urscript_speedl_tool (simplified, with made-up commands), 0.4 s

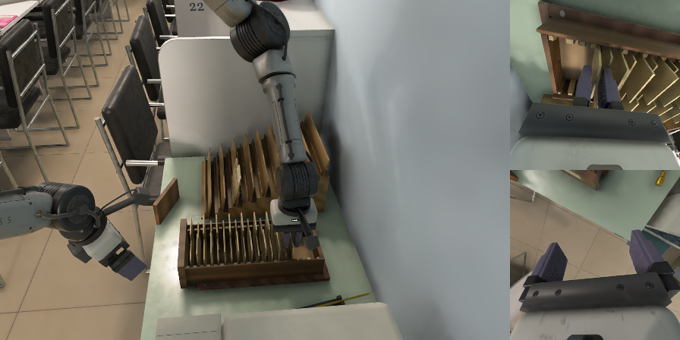R -243 582 496, 29 92 26, 66 0 -75, 94. L 92 684 630, 0 100 1, -99 0 -10, 14. Base. Camera 780, 1 61 79, 100 -1 0

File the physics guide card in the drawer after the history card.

right: speedl(in_tool([0.000, 0.000, 0.000, 0.00, 0.00, 0.00]), a=5)
right: rq_move(0)
left: speedl(in_tool([-0.005, 0.000, -0.042, 0.00, 0.00, 0.00]), a=5)
left: rq_move(218)
set_base([0.000, 0.000, 0.000])
